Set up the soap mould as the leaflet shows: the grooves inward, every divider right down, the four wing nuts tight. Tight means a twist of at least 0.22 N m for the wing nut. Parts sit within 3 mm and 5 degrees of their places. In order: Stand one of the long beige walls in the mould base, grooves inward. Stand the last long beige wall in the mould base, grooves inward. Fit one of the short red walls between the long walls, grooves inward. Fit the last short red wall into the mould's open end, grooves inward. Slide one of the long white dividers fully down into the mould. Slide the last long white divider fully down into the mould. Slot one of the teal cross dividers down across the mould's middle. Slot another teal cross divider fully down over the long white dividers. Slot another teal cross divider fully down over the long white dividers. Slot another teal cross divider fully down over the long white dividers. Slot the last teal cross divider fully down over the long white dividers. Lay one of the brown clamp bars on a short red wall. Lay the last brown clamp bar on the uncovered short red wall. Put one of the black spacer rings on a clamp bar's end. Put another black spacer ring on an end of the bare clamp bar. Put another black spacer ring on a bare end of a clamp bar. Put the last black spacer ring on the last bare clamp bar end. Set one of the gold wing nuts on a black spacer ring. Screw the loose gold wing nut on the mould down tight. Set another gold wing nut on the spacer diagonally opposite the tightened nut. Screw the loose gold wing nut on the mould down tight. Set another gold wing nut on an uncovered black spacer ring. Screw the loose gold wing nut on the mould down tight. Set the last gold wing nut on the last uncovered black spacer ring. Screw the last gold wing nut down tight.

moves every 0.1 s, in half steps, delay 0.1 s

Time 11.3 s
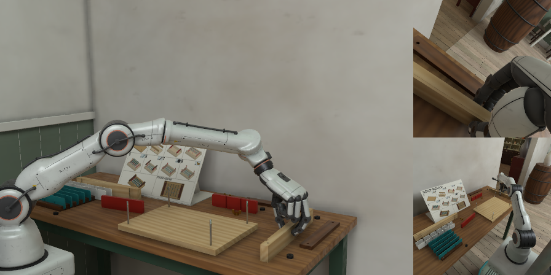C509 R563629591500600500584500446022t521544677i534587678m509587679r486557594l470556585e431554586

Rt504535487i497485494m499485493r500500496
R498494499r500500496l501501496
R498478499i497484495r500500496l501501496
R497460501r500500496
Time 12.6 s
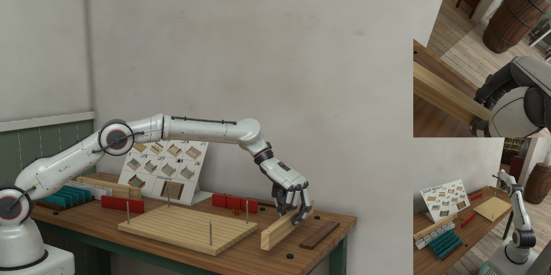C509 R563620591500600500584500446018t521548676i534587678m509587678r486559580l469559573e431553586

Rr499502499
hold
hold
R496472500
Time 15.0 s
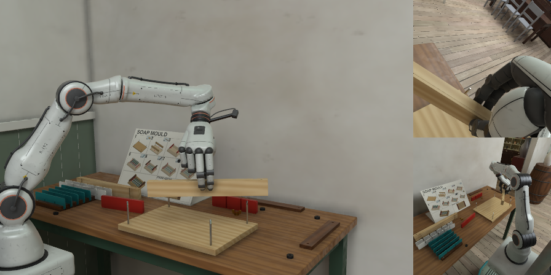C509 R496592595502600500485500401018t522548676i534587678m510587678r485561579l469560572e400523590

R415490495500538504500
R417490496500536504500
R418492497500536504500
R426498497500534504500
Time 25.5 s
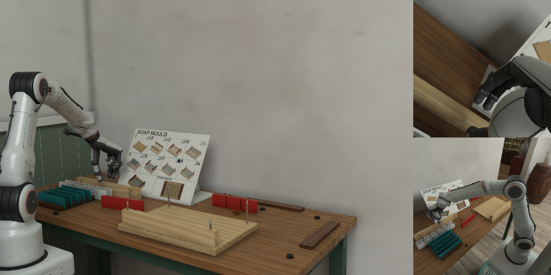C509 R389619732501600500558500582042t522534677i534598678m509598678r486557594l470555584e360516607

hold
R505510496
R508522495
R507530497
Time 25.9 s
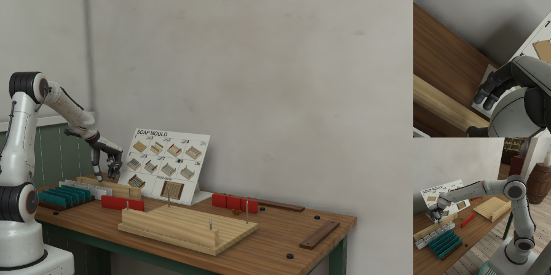C509 R389621732500600500558500582042t522534677i534598678m509598678r486557594l470555584e361517608

R502528497
R500526496
R500522496
R501512498
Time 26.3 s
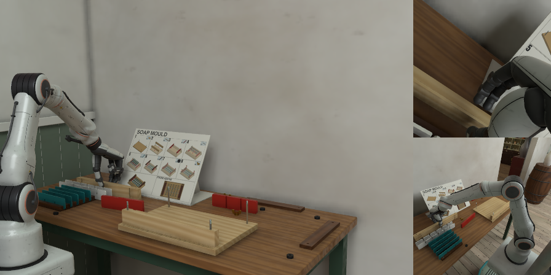C509 R390627732500600500558500582042t522534677i534598678m509598678r486557594l470555584e361518609

R501504498
hold
Rt500503500i500497500m500497500
Rt500506500i500494500m500495500
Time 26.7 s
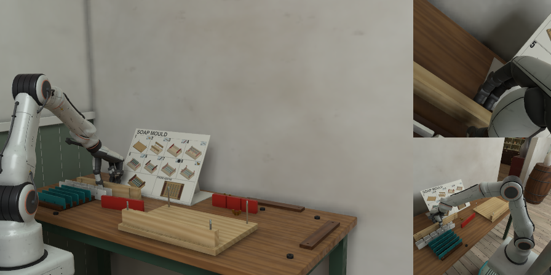C509 R390629732500600500558500582042t522534677i534598678m509598678r486557594l470555584e361518610

hold
Rt500505500i500494500m500495500
Rt500504500i500494500m500495500
Rt500504500i500494500m500495500
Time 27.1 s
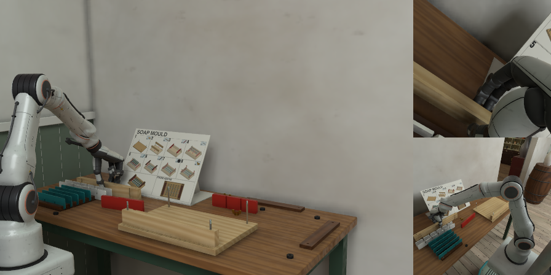C509 R390629732501600500558500582030t522540677i534592678m509592678r486557594l470555584e361518610

Rt499504500i500494500m500495500
Rt499505500i500499500m500495500
Rt499500500m500495500
Rt501507498i499494498m500497498
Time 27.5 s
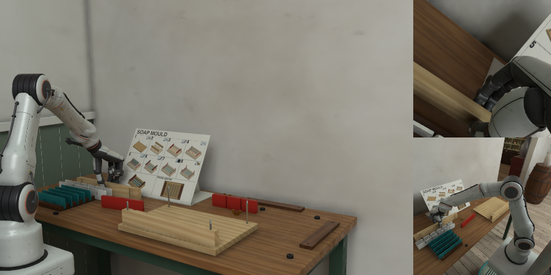C509 R390629732501600500558500582021t521544677i534587679m509586679r486557594l470555584e361518610

Rt502519494i498488497m500492496r500501496l500501497
Rt503532488i497483494m499487493r500500496l501501496
R499494497t503534487i497482493m499486493r500500496
R499478497m499485493r500500496l501501497
R501458498r500500496l501501497
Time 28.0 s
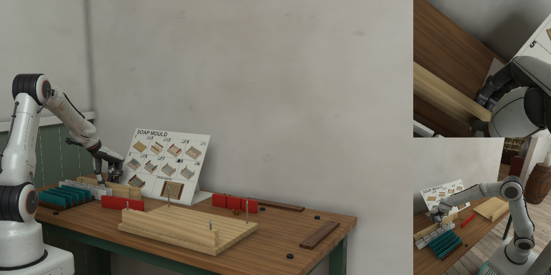C509 R390629732500600500558500582018t521546676i533585678m508586678r486557590l470556581e361518610

R501452498i497482494r500501496l500501497
R501460498r500501496l500501497
R501474498
Rt504532488r500501496l500501497
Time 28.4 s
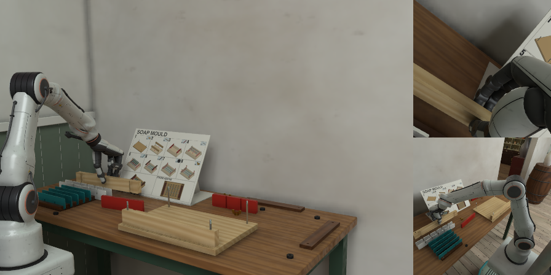C509 R390621732501600500558500582018t521546676i533585678m508586678r486558585l470558577e361517607

hold
Rr499501497l500501497
hold
Rr499502498
hold
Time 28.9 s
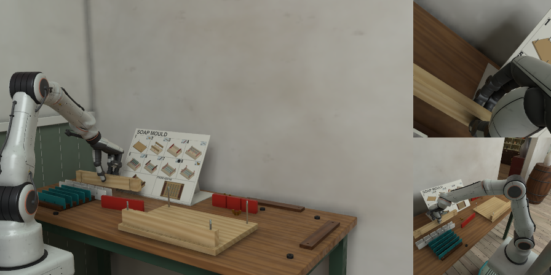C509 R390620732500600500558500582018t521546676i533585678m508585678r486559580l469559573e361517607

R503496495
hold
hold
hold
R507476493
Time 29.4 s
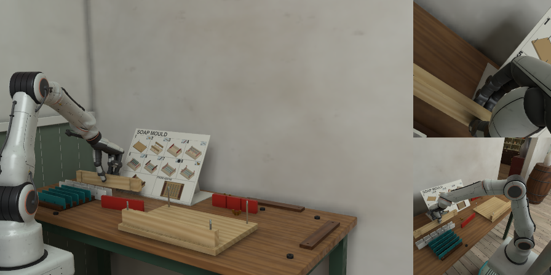C509 R390620732500600500558500582018t521546676i533585678m508585678r485560580l469559572e361516607

R520458487
R548460474
R574474462
R589482455
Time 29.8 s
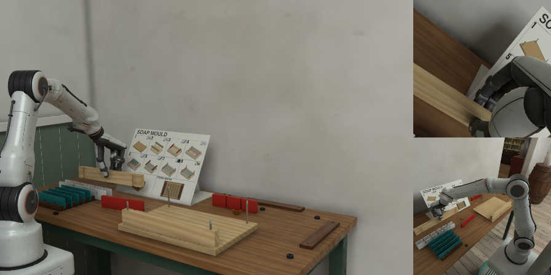C509 R395614729501600500557499582018t521546676i533585678m508585678r485560580l469559572e361515603

R593482453
R596482450501502498500
R594480451
R595480449
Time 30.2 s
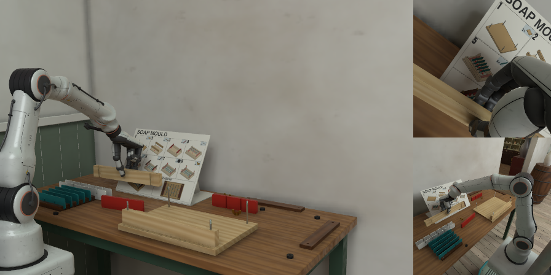C509 R416611720500600500558500582018t521546676i533585678m508585678r485560580l469559572e365514598

R594482451500500500500
R591482447
R589482443501502498500
R588480438
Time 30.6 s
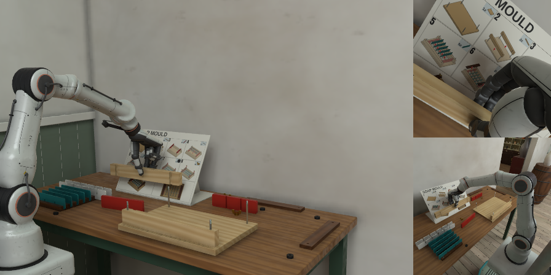C509 R436608709500600501557500582018t521546676i533585678m508585678r485560580l469559572e369513595

R584480436
R581482431
R575482425
R571482420
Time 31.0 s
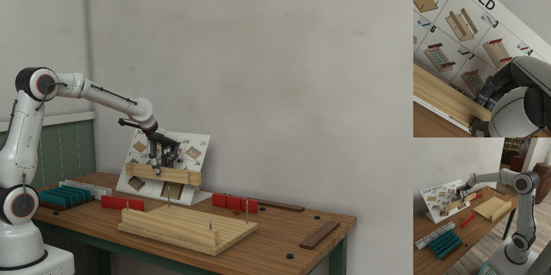C509 R455605696500600502558499582018t521546676i533585678m508585677r485560580l469559572e373513591

R567482419
R563484414500502500500
R559482412
R556482410
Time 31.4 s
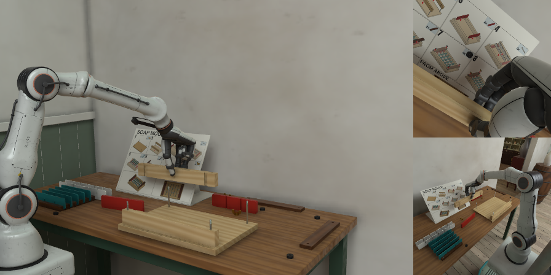C509 R472601676500600503558498581018t521546676i533585679m508585677r485560580l469559572e375512585

R556484410500500500500
R555484412
R555484412
R553484410
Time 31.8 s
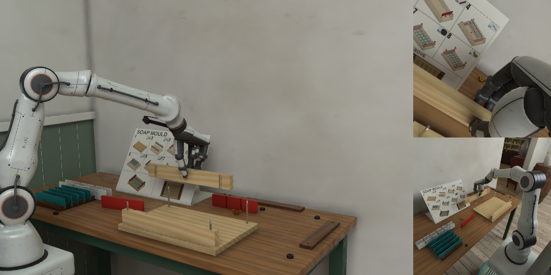C509 R483598659500600503558497581018t521546676i533585678m508585678r485560580l469559572e377513583

R550486416
R545490427
R533498445
R517514470
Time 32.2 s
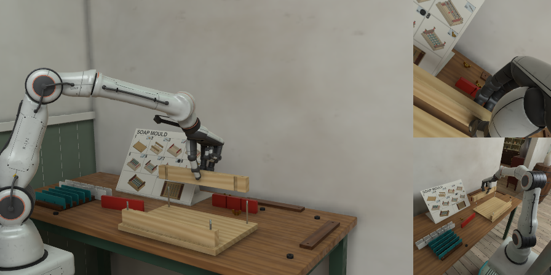C509 R494596641500600503558497581018t521546676i533585678m508585677r485560580l469559572e382514580

R505522489
R499518497
hold
hold
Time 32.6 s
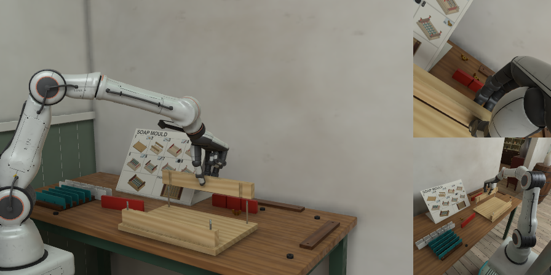C509 R497600637500600503558498581018t521546676i533585679m508585678r485560580l469559572e385515579

hold
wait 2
R494496501
hold
hold
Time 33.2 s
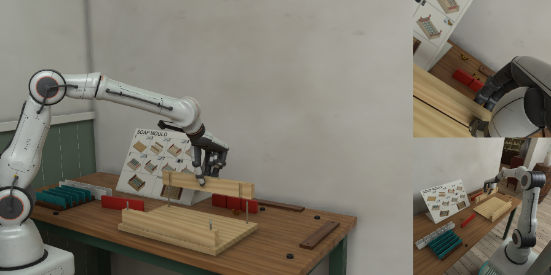C509 R497600637500600503558498581018t521546676i533585679m508585678r485560580l469559572e384514579

hold
R497498501502500501500
R497504501
R497508501501500498500
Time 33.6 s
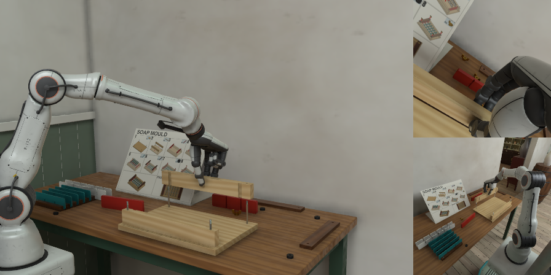C509 R497600638499600503558498581018t521546676i533585678m508585678r485560580l469559572e384514579

R498508499
R498506499
R498508499
R497508501
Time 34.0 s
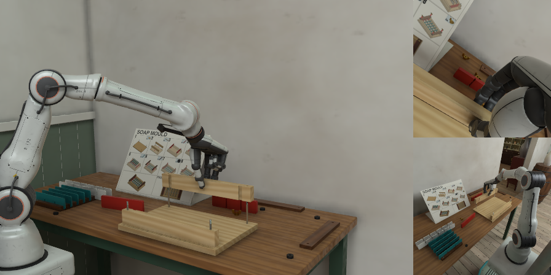C509 R497603638500600504558497581018t521546676i533585678m508586678r485560580l469559572e385515580

R498508499
R498506499
R498506499
R498506499
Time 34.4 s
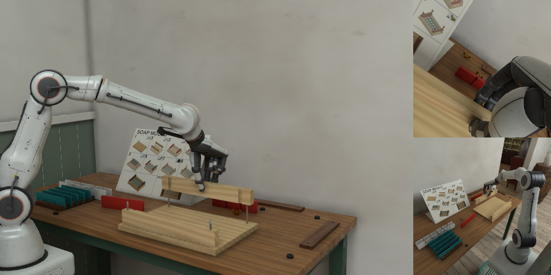C509 R497605638500600504558497581018t521546676i533585678m508586678r485560580l469559572e385515580

R498508499
R498506499
hold
R498496499
hold
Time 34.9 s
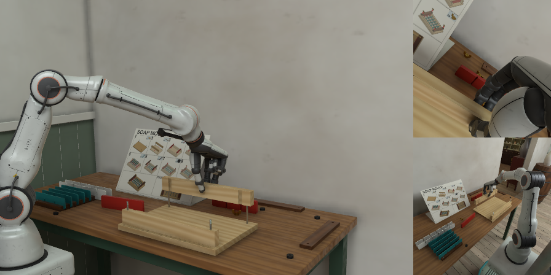C509 R497606638500600504558497581018t521546676i533585678m508586677r485560580l469559572e386515580

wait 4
R498500499
hold
R497502498
hold
R494504498
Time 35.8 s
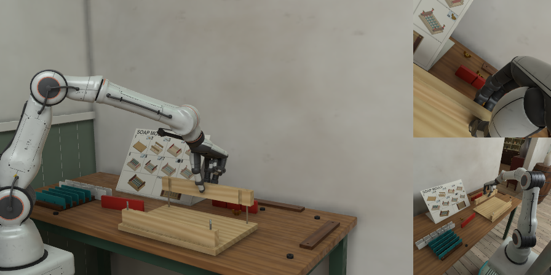C509 R497606638500600504558497581018t521546676i533585678m508586677r485560580l469559572e385515580

Ri497481493r500501499
R497504501
R502498501
R502496501
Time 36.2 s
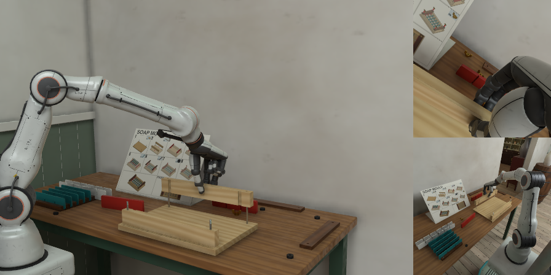C509 R496607638500600504558497581018t521546676i534585678m508585678r486561579l469559572e386515580

R502496501
R500496500
R498496499
hold
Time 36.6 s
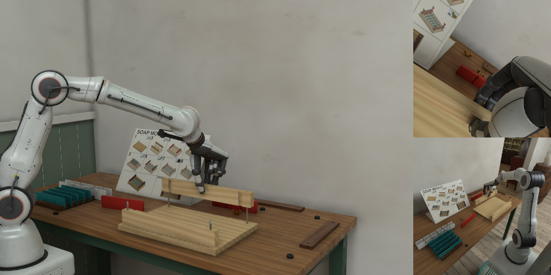C509 R497607638500600503558497581018t521546676i534585678m508585677r486561579l469559572e386515580

hold
R498510499
R498526499
R498536499
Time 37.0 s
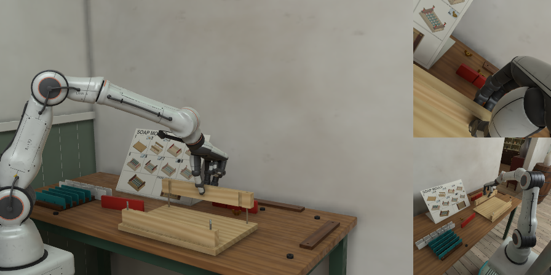C509 R497609638500600504558497581018t521546676i534585678m508585677r486561579l469559572e386515580

R498536499
R498534499
R497534501
R498528499
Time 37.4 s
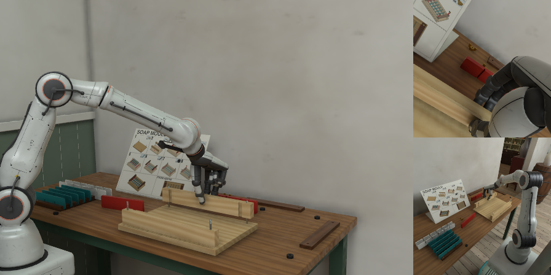C509 R497618638500600503558497581018t521546676i534585678m508585677r486561579l469559572e389516581

R497520498
R498512499
R497508501t505532489
hold
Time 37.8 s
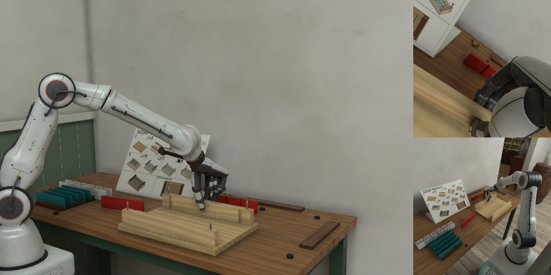C509 R497623638500600504558497581018t521546676i534585678m508585677r486561579l469559572e391517581

hold
hold
R498500499t503517495i498490497m500492497
Rt500500499i500499500m500499500
Rt500499500i500501500m500501500
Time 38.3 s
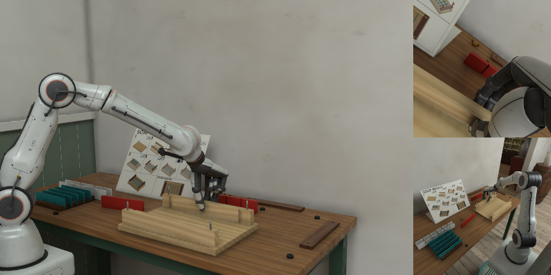C509 R497623638500600504558497581019t521545676i534586679m509586678r486561579l469559572e391517581

Rt500499500i500501500m500502500
Rt500499500i500502500m500502500
R498500499t500498500i500503500m500503500
Rt500493500i500509499m500507500r500498505l501498504
